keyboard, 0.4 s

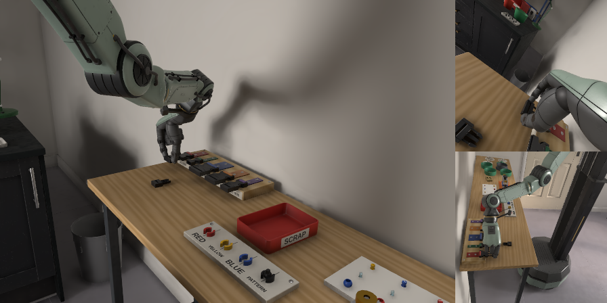R -168 392 1083, 0 100 0, -62 1 78, 20, tips 21 29 149, 20 83 150, 8 54 76, -14 52 67. Camera 437, 1 33 94, 100 -3 0

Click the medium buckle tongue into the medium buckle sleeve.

> d12 f1 w9 x15 thumb 1 18 -9 index 3 -17 -9 ring 0 0 1
